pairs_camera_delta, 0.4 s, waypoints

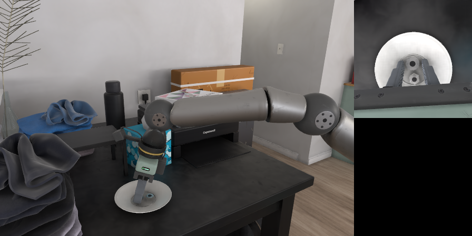R -100 198 675, -27 92 29, 2 -30 95, 35. Camera 414, 0 -95 -30

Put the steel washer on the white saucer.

position x=+6 y=-24 z=-8 grip=+8
